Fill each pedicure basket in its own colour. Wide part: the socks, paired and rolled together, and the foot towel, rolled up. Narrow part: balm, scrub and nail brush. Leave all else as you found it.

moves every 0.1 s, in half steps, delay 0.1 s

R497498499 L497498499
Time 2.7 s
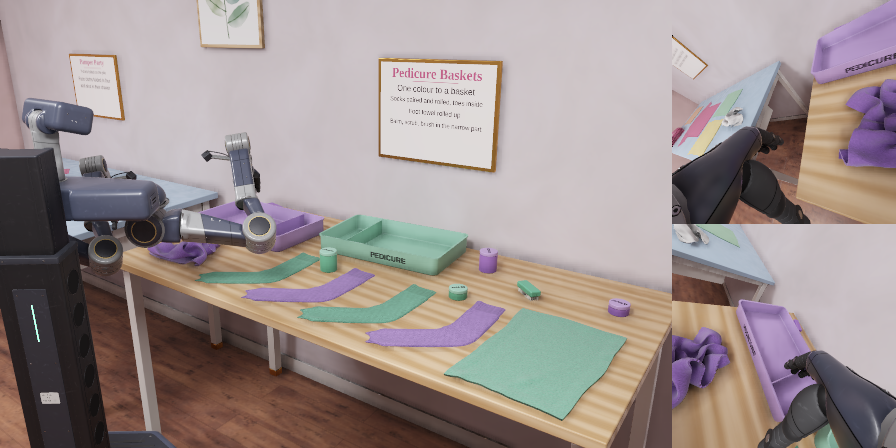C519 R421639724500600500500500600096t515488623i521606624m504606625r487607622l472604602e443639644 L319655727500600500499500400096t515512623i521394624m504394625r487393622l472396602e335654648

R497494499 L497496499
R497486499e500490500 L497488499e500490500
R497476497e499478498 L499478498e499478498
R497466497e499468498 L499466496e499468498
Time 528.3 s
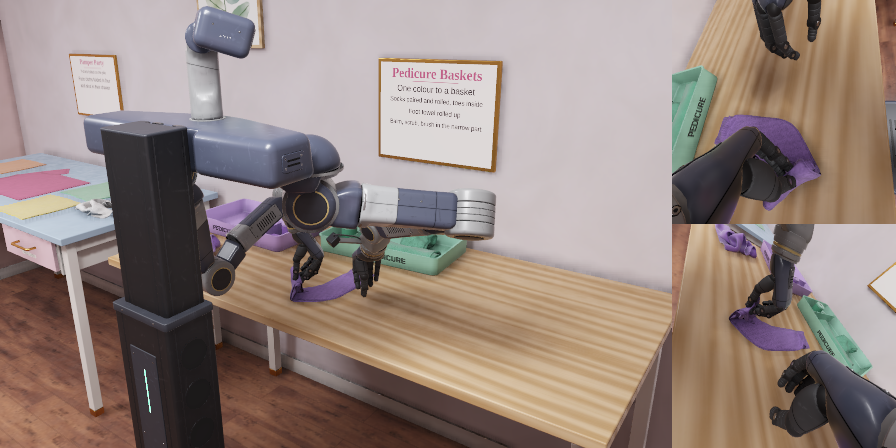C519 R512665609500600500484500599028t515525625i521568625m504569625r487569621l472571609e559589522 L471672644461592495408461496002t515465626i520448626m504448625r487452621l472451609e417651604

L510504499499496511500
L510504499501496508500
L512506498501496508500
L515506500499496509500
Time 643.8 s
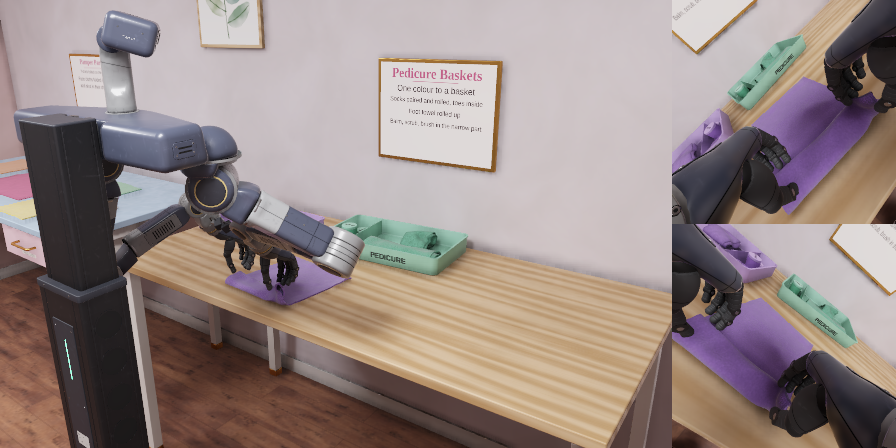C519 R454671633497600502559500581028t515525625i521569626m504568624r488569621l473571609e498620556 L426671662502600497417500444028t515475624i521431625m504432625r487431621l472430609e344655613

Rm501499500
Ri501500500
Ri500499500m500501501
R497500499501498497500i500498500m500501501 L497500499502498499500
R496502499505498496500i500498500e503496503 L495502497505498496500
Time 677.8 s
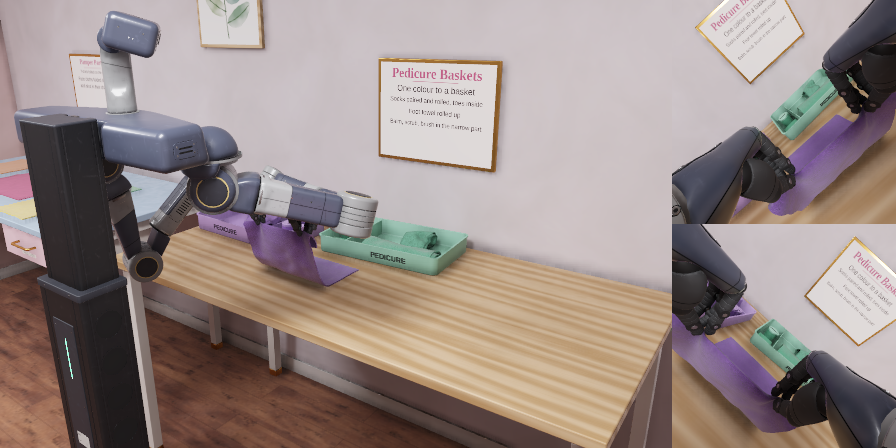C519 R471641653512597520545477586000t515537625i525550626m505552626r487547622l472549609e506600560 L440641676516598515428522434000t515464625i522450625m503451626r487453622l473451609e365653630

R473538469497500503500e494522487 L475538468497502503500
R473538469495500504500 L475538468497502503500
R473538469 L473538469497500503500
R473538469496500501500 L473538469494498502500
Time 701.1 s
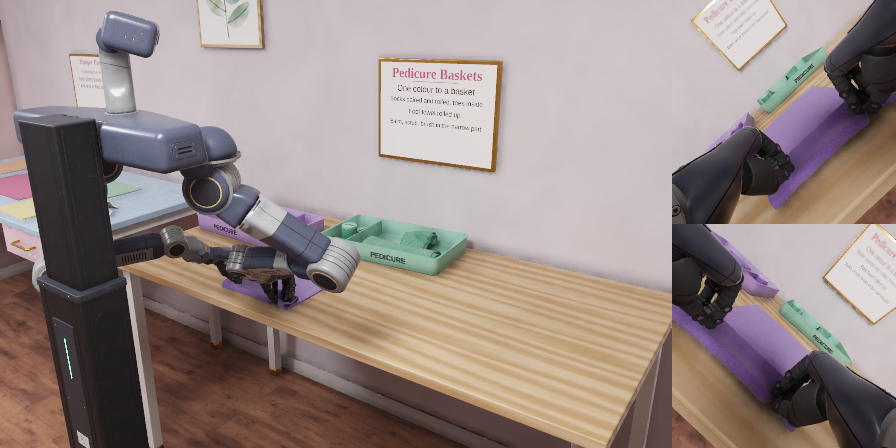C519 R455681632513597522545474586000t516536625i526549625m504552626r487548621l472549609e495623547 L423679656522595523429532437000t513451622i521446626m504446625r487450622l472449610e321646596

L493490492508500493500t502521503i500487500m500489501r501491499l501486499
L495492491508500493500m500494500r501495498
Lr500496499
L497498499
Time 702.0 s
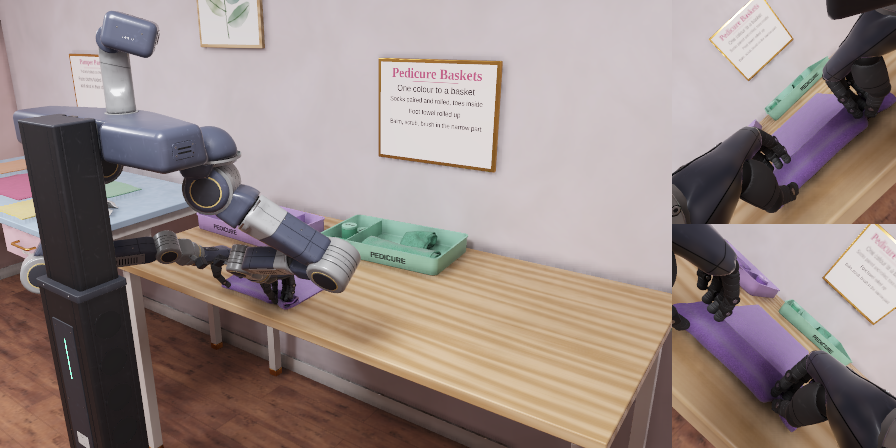C519 R455681632513597522545474586000t516536625i526549625m504552626r487548621l472549609e495623547 L422676654527592529431540440028t515475625i521432625m504432625r487431621l472430609e318642591

L497520499
L497518499
L499512498501502497500
L499504498
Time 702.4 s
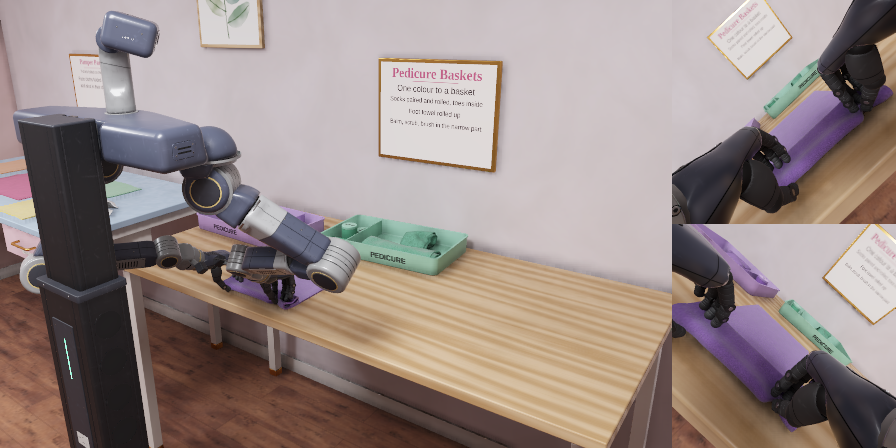C519 R455681632513597522545474586000t516536625i526549625m504552626r487548621l472549609e495623547 L421680654527592529431540440029t515475625i521431625m504431625r487430621l472429609e318642590

L497500499500500500500
hold
L500498500
hold
hold
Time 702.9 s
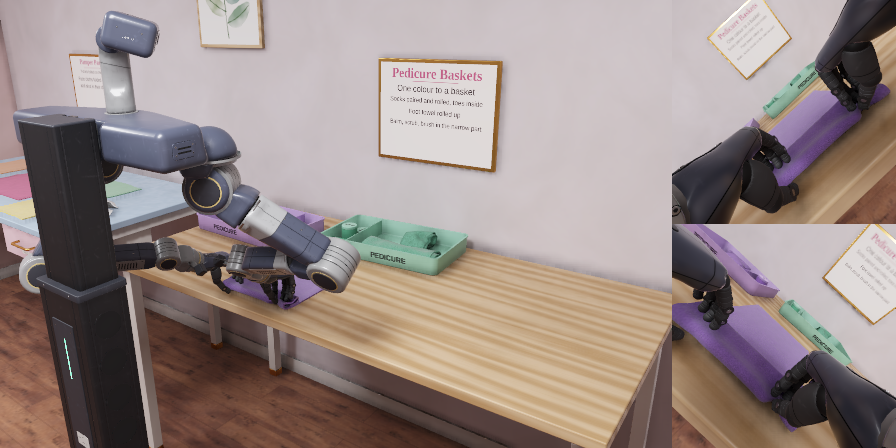C519 R455681632513597522545474586000t516536625i526549625m504552626r487548621l472549609e495623547 L421681653528591530431540440029t515475625i521431625m504431625r487430621l472429609e318642590

L500502500
L500504500
L501506502
L501506502
hold
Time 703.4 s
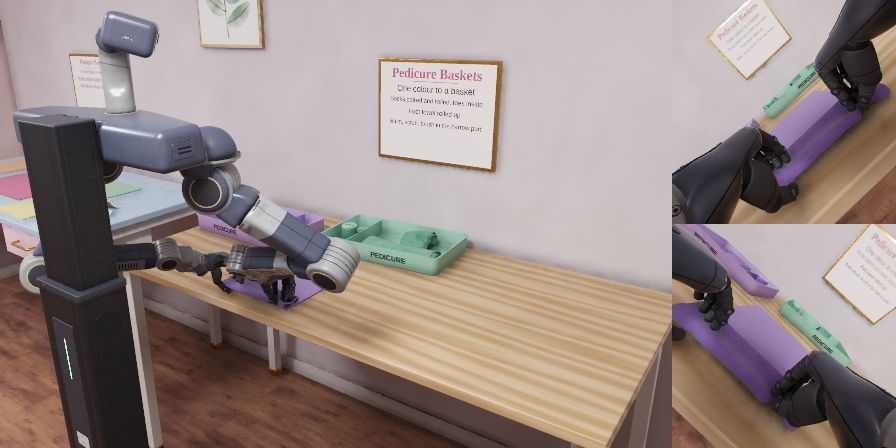C519 R455681632513597522545474586000t516536625i526549625m504552626r487548621l472549609e495623547 L422681654528591530431541440029t515475625i521431625m504431625r487430621l472429609e318642590

Lt499502500
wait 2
Lt500496500i500505500m500505500r500505500l500505500
L501506504
L502506506t500496500i500505500m500505500r500505500l501506500
L502504506t500497500i500505500m500505500r500505500l501506500
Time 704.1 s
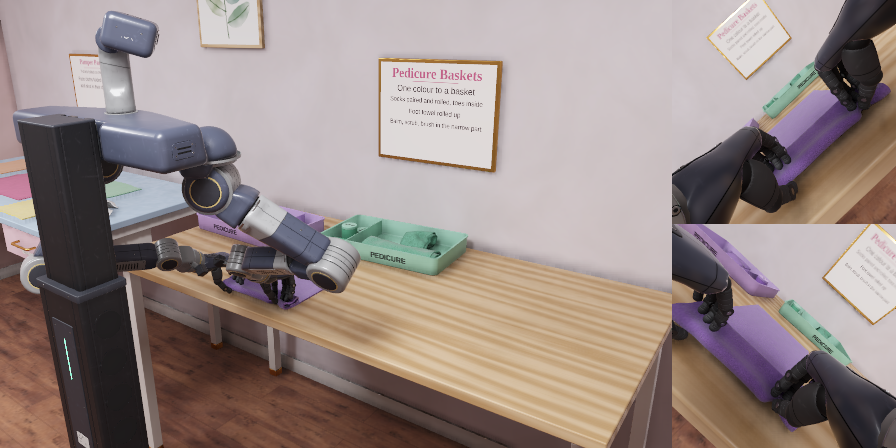C519 R455681632513597522545474586000t516536625i526549625m504552626r487548621l472549609e495623547 L422682654528591529431540440022t515472624i521434625m504434625r487434622l472432609e318642591

L502504506t500497500i500505500m500505500r500505500l500506500
L502504506i500505500m500505500r500505500l500506500
L502504506t500498501i500505500m500505500r500505500l500506500
L502504506t500497501i500506500m500505500r500505500l500506500
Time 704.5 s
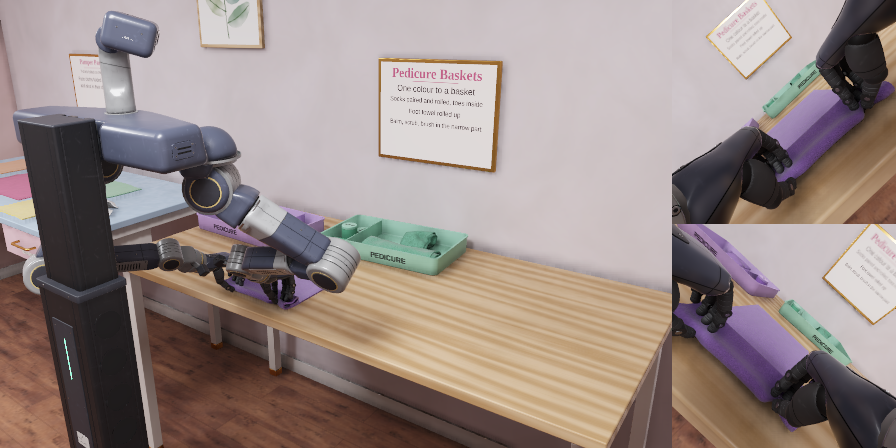C519 R455681632513597522545474586000t516536625i526549625m504552626r487548621l472549609e495623547 L423682655528591529431540440013t515467624i521440626m504440625r487439622l472439609e319643592

L502504506501498502500i500506500m500506500r500505500l500506500
L502506506t500494500i499507500m500506500r500505500l500506500
L502506506t499493499i499508499m500507499r500505500l500506500
L499504504t499496499i500509498m500508499r500505500
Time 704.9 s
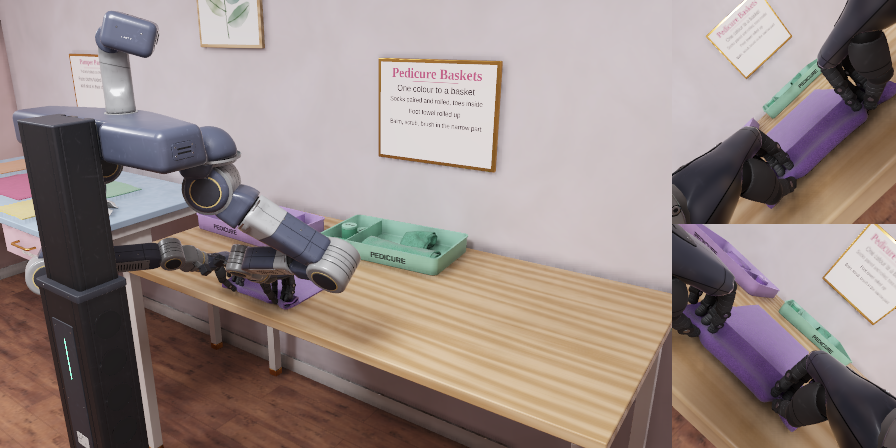C519 R455681632513597523544474586000t516536625i526549625m504552626r487548621l472549609e495623547 L424682656528591530431540440007t516466625i522444627m504444626r487445622l472446610e320644592

Lt499497499m501508499r500506500
Lt500487496i499509497m501505497r500505500
L496506501t501477492i498512495m501506496
Lt502470489i498516494m501507495
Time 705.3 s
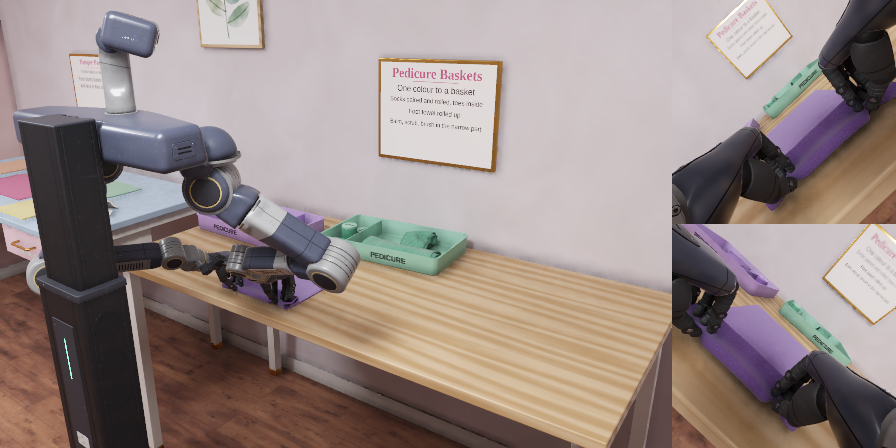C519 R455681632513597522544474586000t516536625i526549625m504552626r487548621l472549609e495623547 L424682656528591530431540440003t516467626i522448626m504449627r487451622l472451610e320644593

hold
hold
Li492514494
hold
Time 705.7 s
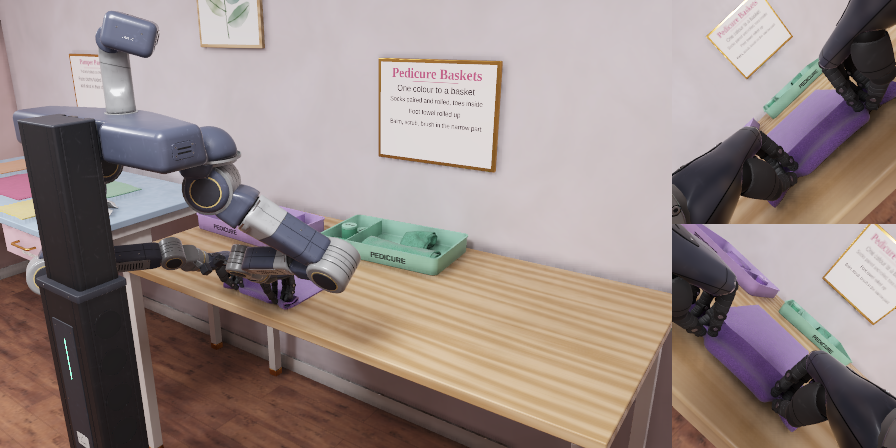C519 R455681632513597523544474586000t516536625i526549625m504552626r487548621l472549609e495623547 L424682656528591530431541440000t519462625i528449626m505450625r487453622l472451610e320644592

R502502499 L496504501499500503500m500506497
R503498501496500501500 L497502503497500503500i496517493
R505492503495500504500 L498500507494500506500
R506486505493500504500 L498496507490500509500
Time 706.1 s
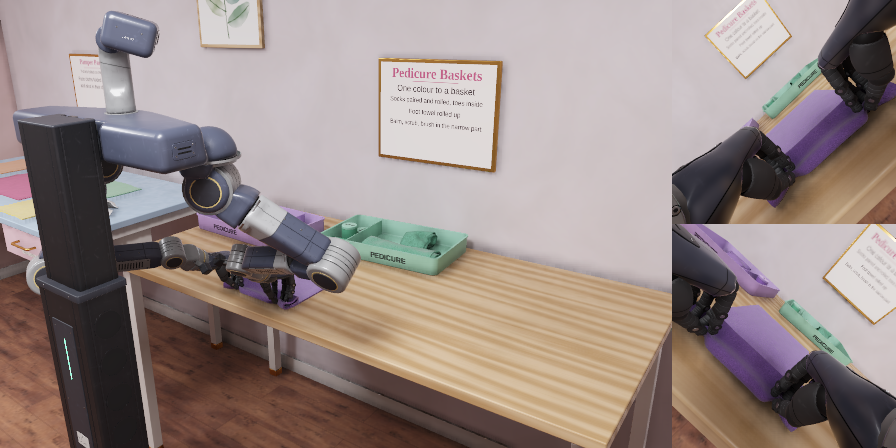C519 R455681632512597522545475586000t516536625i526549625m504552626r487548621l472549609e495623547 L424681656527592529431539439000t517460625i524447627m504450625r487453622l472451610e320644593

R506482505491502505500 L499492504488500510500i491515494
R504482505492502507500 L501490504490500509500
R506482505492500507500 L499488504490500509500
R506482505491500505500 L498488507490498509500t502477490i500519493
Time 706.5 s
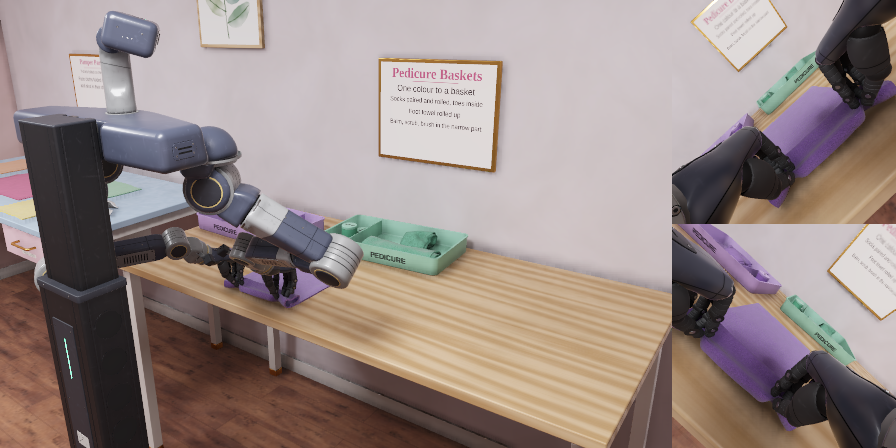C519 R456678633508598516546482587000t516537625i526550626m504551626r487547621l472549609e497621548 L424680657521595522428530437000t516459624i519446627m504451624r487453622l472451610e323647598

R506486506491500505500 L498488507490498509500
R509490508492500507500 L499488504488500510500
R511492507492500507500 L499488504488500510500
R509492510491500505500 L500488506490500507500
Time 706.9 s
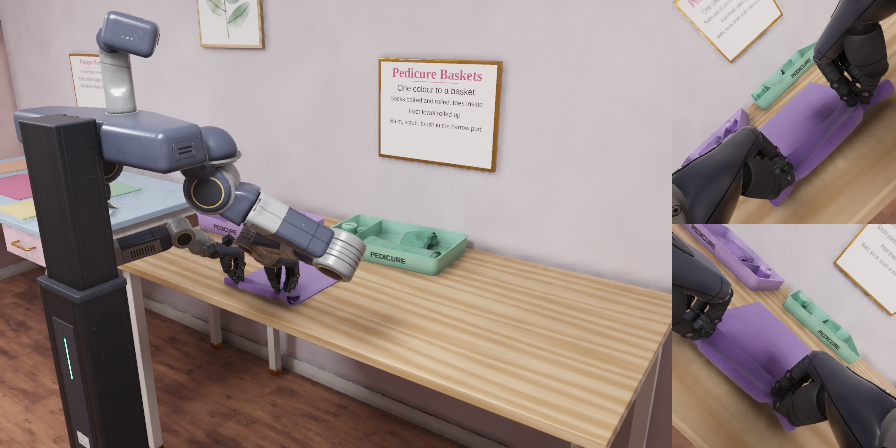C519 R457675634503600510547490588000t516537625i526550626m504551626r487547621l472549609e498618550 L425678657515598514427520435000t516459624i519445627m504451624r487453622l472451610e328650602

R509494510491500505500 L501488508490500507500
R509494510490500507500 L504488511490500509500
R509494510490500507500 L506490513490500509500
R511492509491500505500 L507492515488500510500
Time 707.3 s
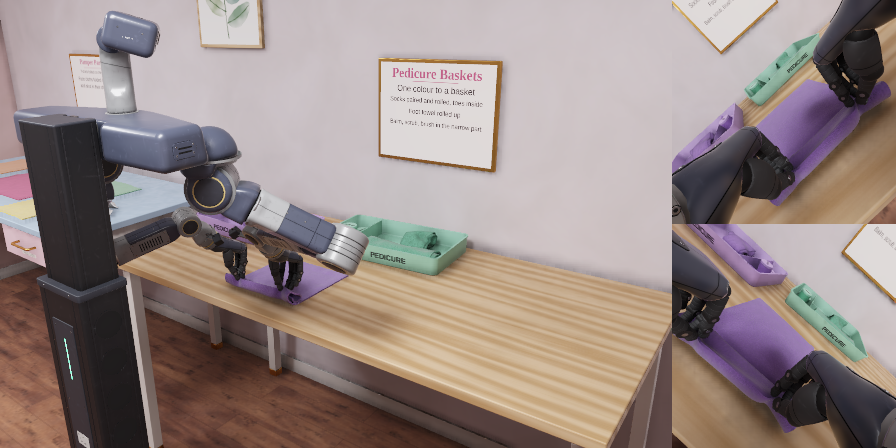C519 R459674636497600502547499588000t516537625i526550626m504551625r487547621l472549609e500616552 L425675658509599506426511434000t516459624i519445627m504451625r487453622l472451610e334653606

R511492509491500505500 L507492515488500510500
R509494510492500507500e509480516 L507492515490500509500
R510494512492500507500 L507492515490500509500
R509494510492500507500 L507490515490500509500
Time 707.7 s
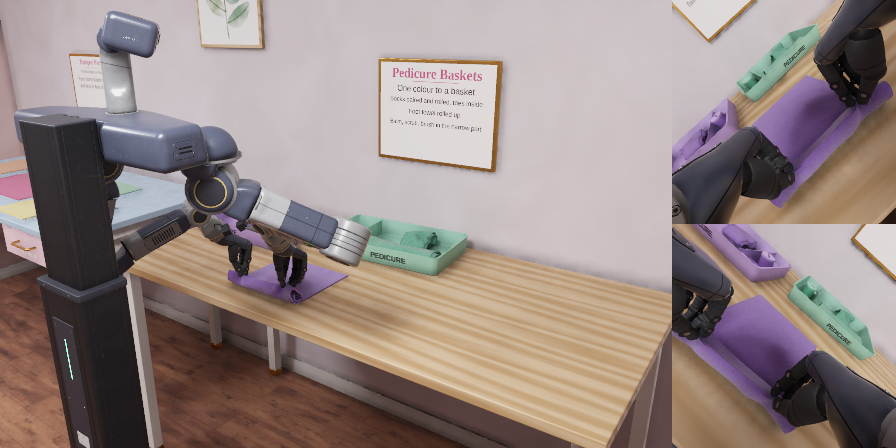C519 R461672638492600496547507588000t516537625i526550626m504551625r487547621l472549609e502612556 L428674661503600497425500433000t517459624i519445627m504451625r487453622l472451610e343655613

R512496511491500505500m501493497 L507490517490500509500
R512498511491500505500 L507492517490500507500
R512500511492500507500 L507494515490498507500
R512500513492500507500 L507496515488500510500
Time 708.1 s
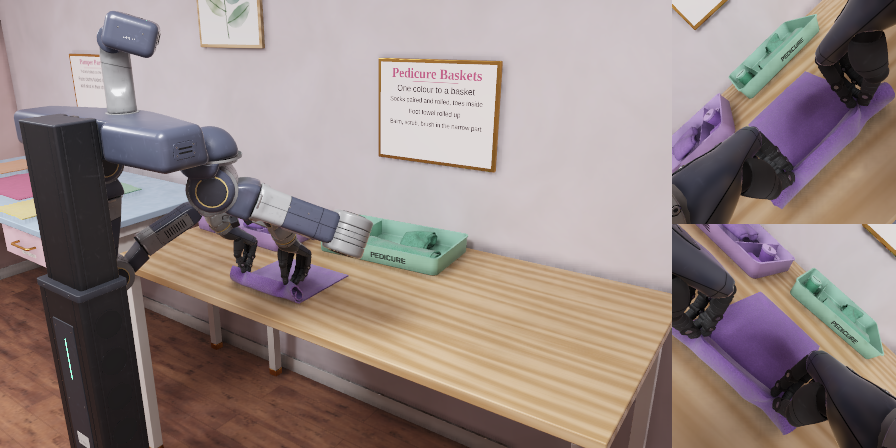C519 R462672641487599489546516587000t516537625i526550625m504551626r487547621l472549609e503610559 L430672664497599490426491434000t517459624i519445627m504451625r487453622l472451610e351655619

R512502513491500505500 L509498516488500510500
R512504513491500505500 L510500520490500509500
R512504513492500507500 L510502520490500509500
R512502513492500507500 L510502520490500507500
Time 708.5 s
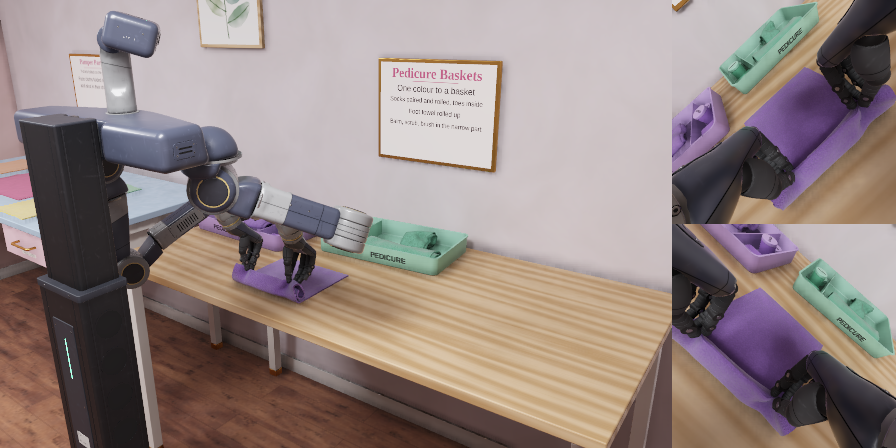C519 R465672644482597483545524586000t516537625i526549625m505551626r487547621l472549609e503608562 L432672667490598481427480435000t517459624i519445627m504451625r487453622l472451610e359655626

R512504513491500505500e502490518 L510502520490500507500
R512504513491500505500e500490521 L510504518490500509500
R512508513492500507500e498496520 L510508520490498509500
R513516515492500507500e495502518 L512512519490498507500
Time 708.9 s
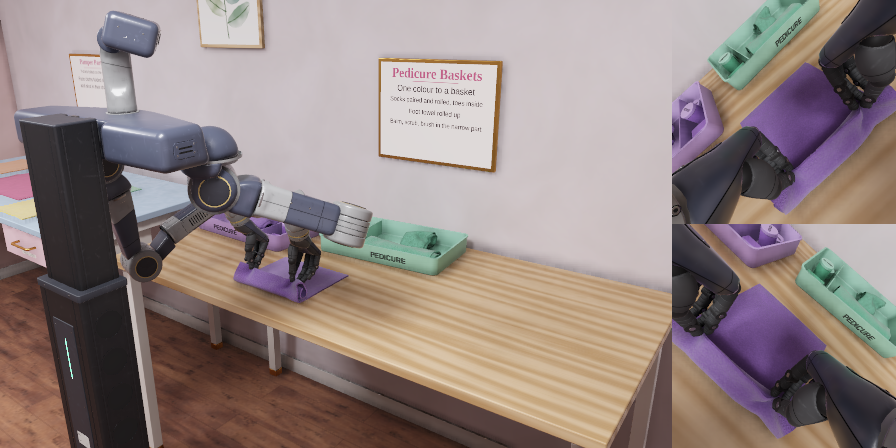C519 R467673646478595477544531584000t516537625i526549625m505551625r487547621l472549609e503607566 L434673670484596475428472437000t517459624i519445627m504451625r487453622l472451610e365653632

R513520515493500504500e495504518 L510516520490500507500
R512520511495500504500 L509520516492500507500
R509518508495500504500 L506520513495500504500
R508512504 L504514511497500503500
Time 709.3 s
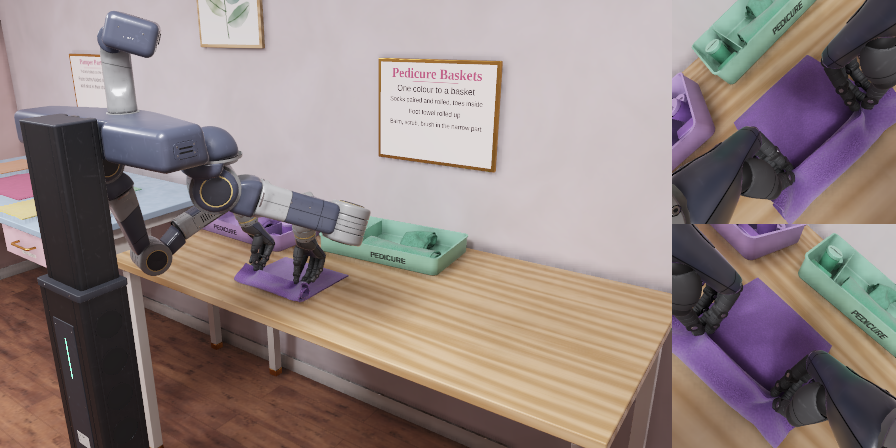C519 R469677650473592471542538582000t516537625i526549625m505550625r487547621l472549609e502608570 L437677674478592466430461439000t517459624i519446627m504451625r487453622l472451610e370650637

R504508501498500501500 L501508508
R502504499
L498500501
hold
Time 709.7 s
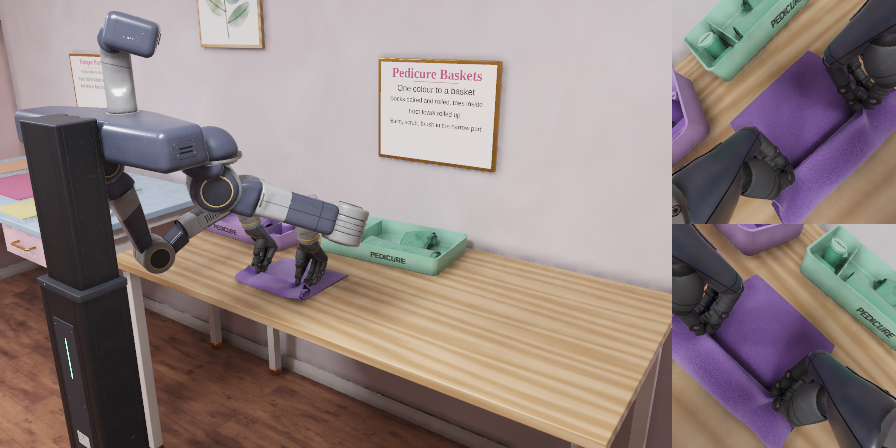C519 R470678651471591470541540582000t516537625i526549625m505550625r487547621l472549609e501608571 L438679675477591465431459440000t517459624i519446627m504451625r487453622l472451610e372650638

hold
R506498498499500498500t502525490m500494497 L499494504t501478490
R506496500499500496500t501517494i495493497m500500498r500505501l499506501 L501490508502500499500t500486494i501511496m500499499r500495500l499495500
R506496498t500500498i496506500m499511500r500511501l498514501 Lt499503499i502495500m500488501r500487501l499488501
Rt499488500i496518501m500514500r499520501l499522501 L497496503t498515500i501488499m500482501r499479500l499478500
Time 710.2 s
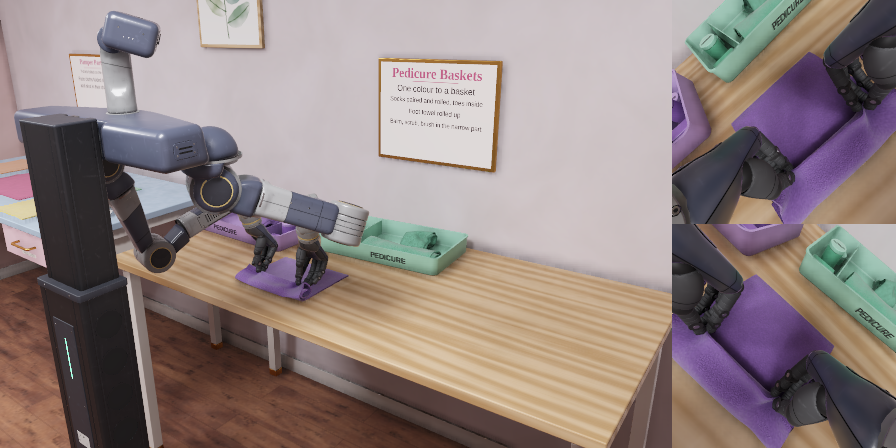C519 R470678651472591470542540582000t516537625i526550626m504551625r487548621l472550609e501608571 L439678676477591465431460440000t517459624i520445627m504451625r487452622l472450610e372649638

Rt500485500i498518500m500514500r500515500l501515500 Lt497518500i500485499m500485500r500482501l501483500
Rt500485501i498516499m500511500r501508499l501508499 Lt498516500i500487498m500488500r501490499l501491499
Rt500494500i499506499m500506500r501506499l501504499 Lt499507500i500495499r501496499l501496499
Rt500499500 Lm500497501
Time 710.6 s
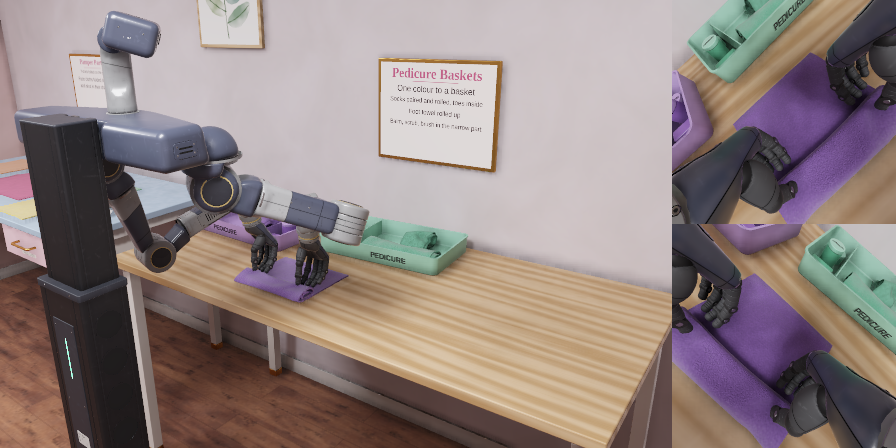C519 R471678651473591469542540581028t515525624i522569626m504567625r487566622l472569610e501608571 L439678676477591465431460440027t515474624i521431626m504434625r487432622l472430610e372649638

Ri500499500 Lt500499500
Rt500501500 Lt500499500
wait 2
R498492501504500499500t500498500i500502500m500502500r500502500l500502500 L500494500503500497500t500502501i500498501m500498500r500498500l500498500
R499486503507500496500 L500488500506500494500
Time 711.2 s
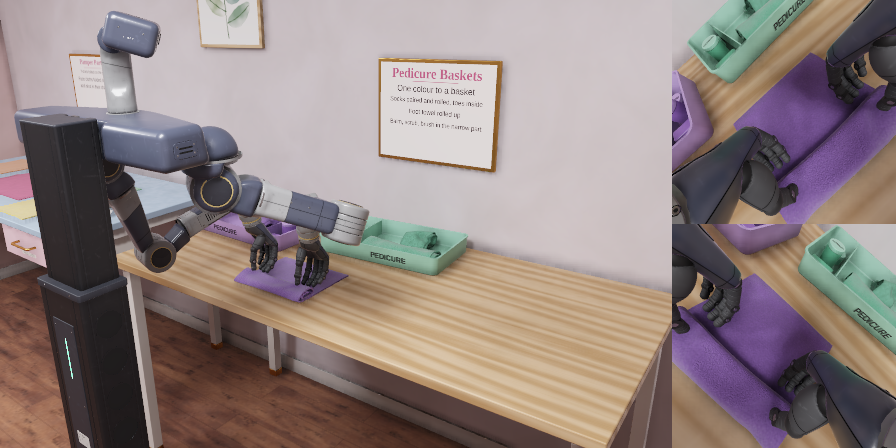C519 R471678651473591469542540581030t515524624i521570625m504569625r488570621l472572609e501608571 L439678676477591466431460440030t515476624i521431625m504431626r488431621l472428609e372649638

R499478503510500493500 L500480500510500493500i500499500
R496476501512500492500 L500478500512500490500
R495482497513500489500 L498482494513500489500
R491488490513500489500e505494484 L493488490513500489500
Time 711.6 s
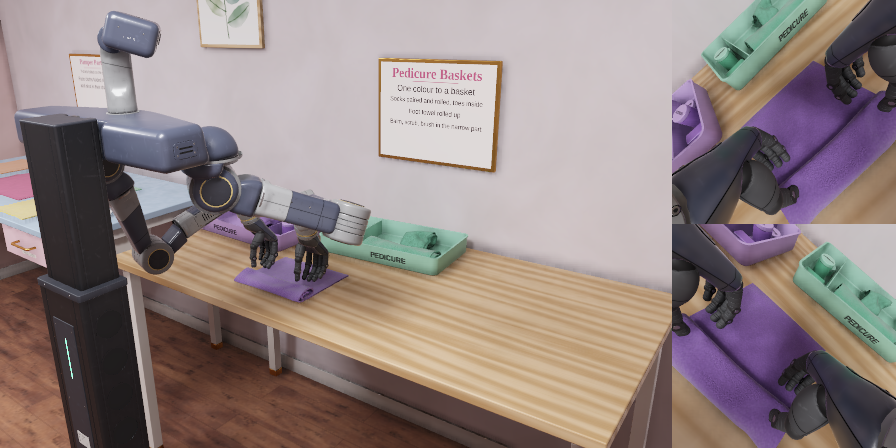C519 R471674652477594476544532584034t515522624i521572625m504571625r488572621l472574609e502607569 L439674677482594472429468437034t515478625i521429625m504429626r488429621l472426609e371650637

R488492487513500489500 L489492487513500489500
R488494487513500489500 L487494485513500489500
R487496485513500489500 L487496485513500489500
R487496485513500489500 L488496487513500489500
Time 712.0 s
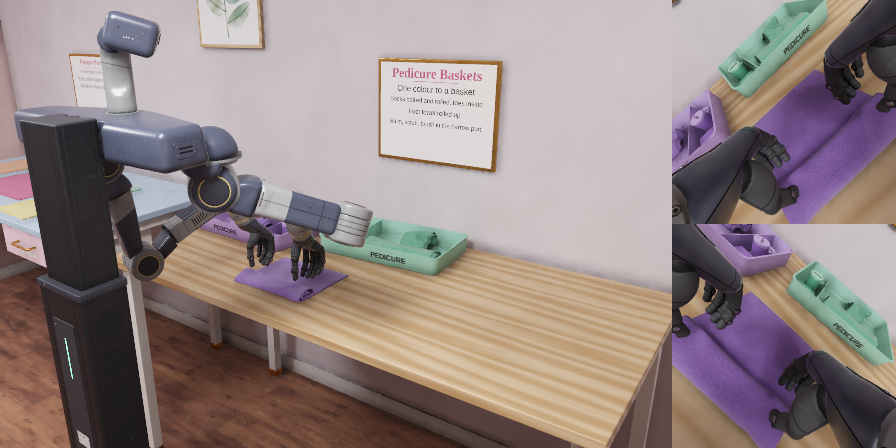C519 R470672650485598486546520587034t515522624i521572625m504571625r488572621l472574609e503607565 L438672675490598482427480435034t515478625i521429625m504429626r488429621l472426609e365653631

R487496485513500489500 L487496485513500489500
R487494485513500489500 L487494485513500488500
R487496485513500489500 L487496485513500488500
R487496485513500489500 L487496485513500489500
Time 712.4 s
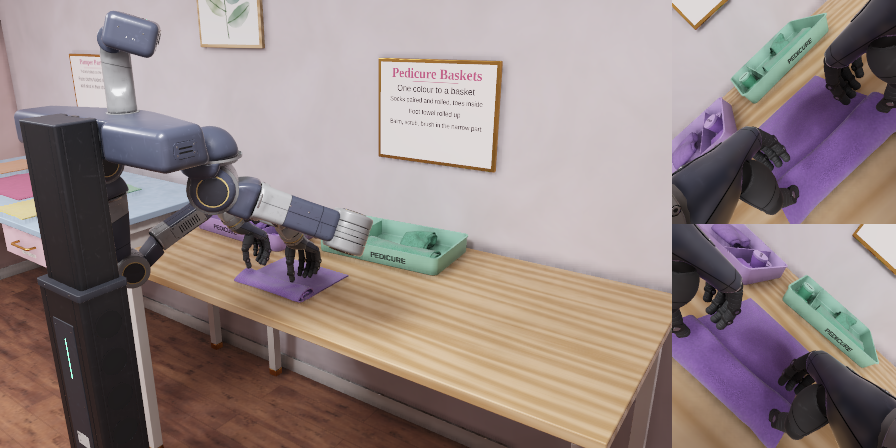C519 R468672647492600497547507588034t515522624i521572625m504571625r488572621l472574609e503610560 L436672672498600492426493433034t515478625i521429625m504429626r488429621l472426609e357655625

R487496485513500489500e497508484 L489496485513500489500
R487496485513500489500e497508484 L489496485513500489500
R489496485513500488500e493514483 L488496487515500489500
R487496485512500490500e490518482 L488496487513500489500
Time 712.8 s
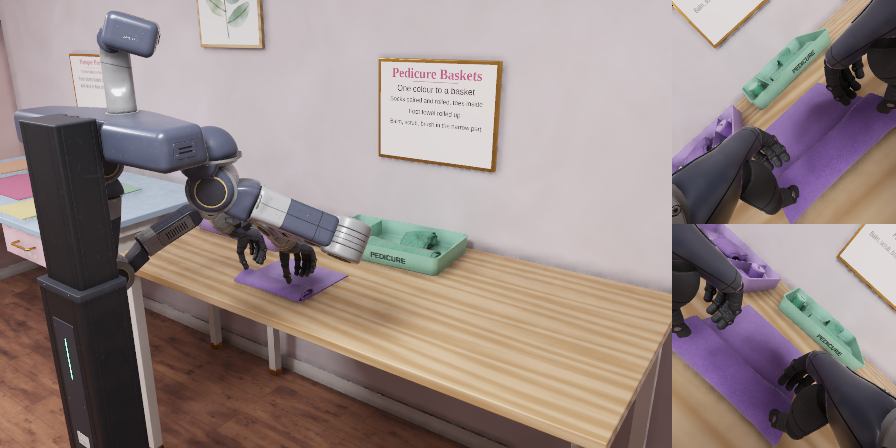C519 R466671645500600506547495588034t515522624i521572625m504571625r488572621l472574609e502613556 L434671670506600501426505433034t515478625i521429625m504429626r488429621l472426609e349655618

R488496487512500490500e493516483 L489496487512500490500
R491496490510500493500 L490498488510500493500
R494498494506500494500 L491498492509500495500
R494498494505500496500 L494498494505500496500
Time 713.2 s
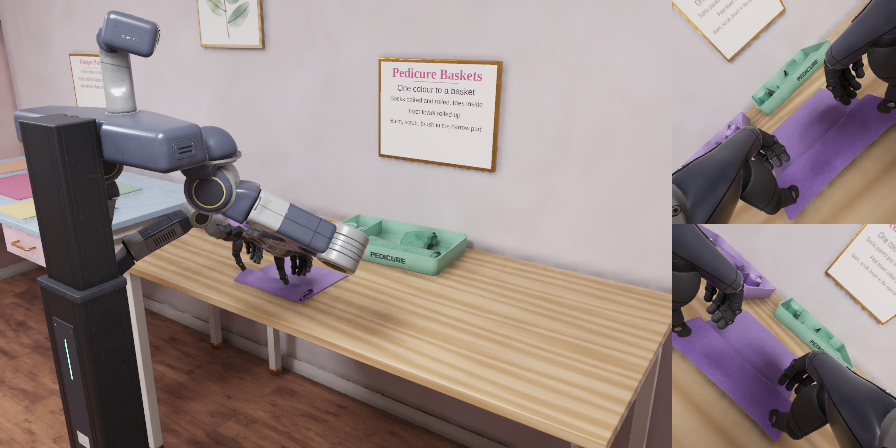C519 R464670642508598516546483587034t515522624i521572625m504571625r488572621l472574609e500616552 L432670667513598512427518434034t515478625i521429625m504429626r488429621l472426609e341654612

hold
hold
hold
R497500497501500497500l500501500 L497500497503500497500i500499500m500499500r500499500
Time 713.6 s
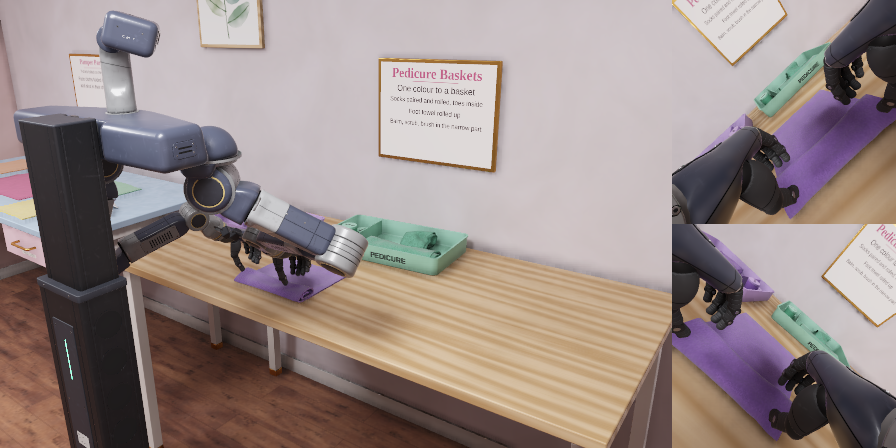C519 R463670642509598518546480587034t515522624i521572625m504571625r488572621l472574609e499617551 L432670667515598514427520435034t515478625i521429625m504429626r488429621l472426609e340654610

R494502495505500494500 L494502494505500494500
R493506490508500493500 L491506490506500494500
R489510487510500493500 L490508488510500493500
R489510487510500491500 L490510488510500493500
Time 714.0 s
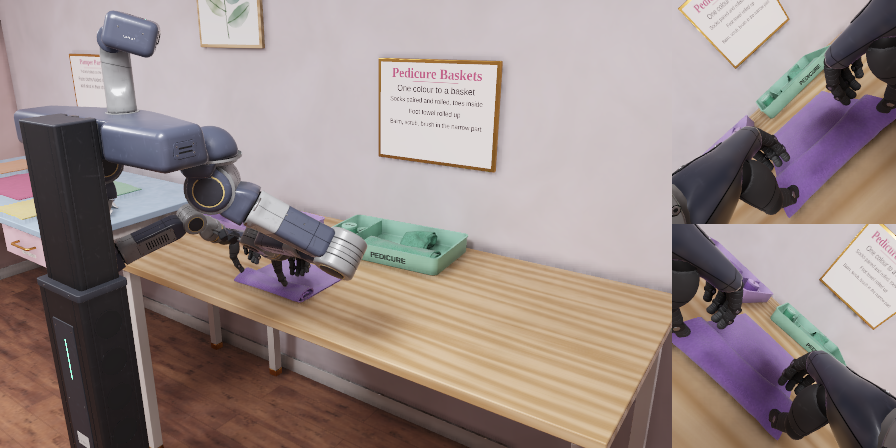C519 R463670641512597520545477586034t515522624i521572625m504571625r488572621l472574609e498618550 L431670666517597516428524435035t515478625i521428625m504428626r488428621l472426609e336653608

R490510488510500491500 L490510488510500493500
R491518492508500493500 L493520492510500493500
R495528497508500493500 L496528495508500493500
R497530499506500494500 L497530499506500494500
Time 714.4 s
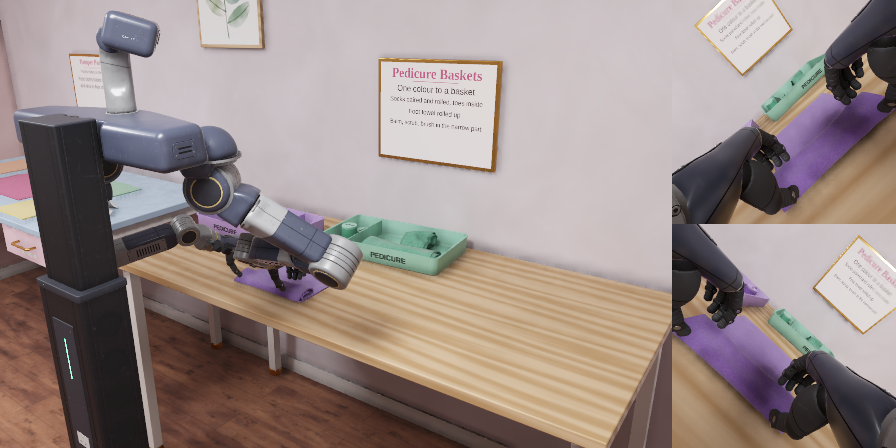C519 R461673639518594528543467584034t515522624i521572625m504571625r488572621l472574609e496622547 L430674664523594524429534438035t515478625i521428625m504428626r488428621l472426609e330651603

R500526500505500496500 L498526501505500496500
R500520500 L498520501503500497500
R500516500501500497500 L500514500
hold
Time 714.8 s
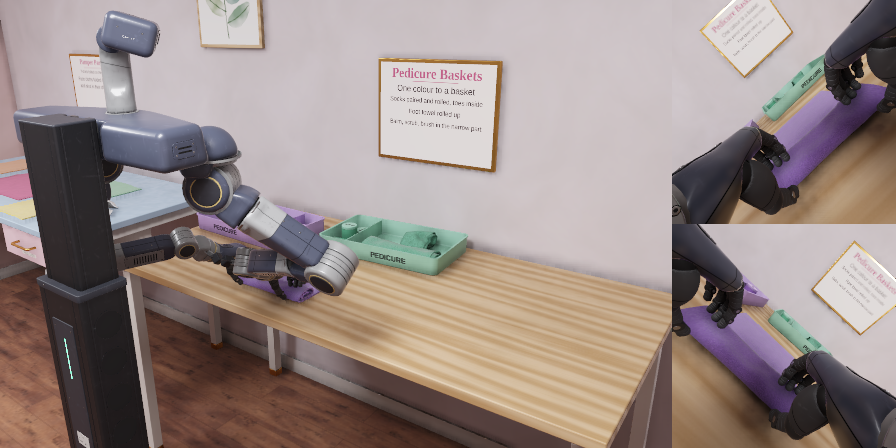C519 R462679639521593532542462582034t515522624i521572625m504571625r488572621l472574609e494625546 L430679664526592528430538439035t515478625i521428625m504428626r488428621l472426609e327649600

hold
R497498499 L497500499
hold
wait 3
R498500501 L500502500
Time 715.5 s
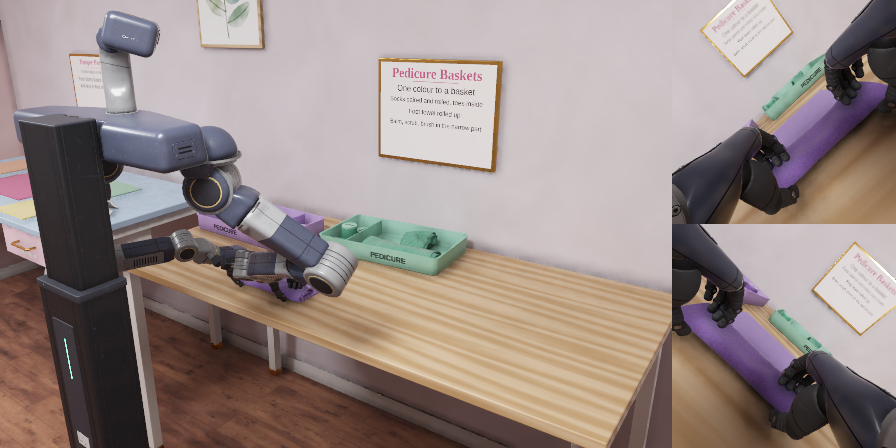C519 R462680639522592532542462582034t515522624i521572625m504571625r488572621l472574609e494625546 L430680664527592528431539439035t515478625i521428625m504428626r488428621l472426609e327649600

R498502501
L500502500
L500502500
R499500498
R500500500 Lt501501499
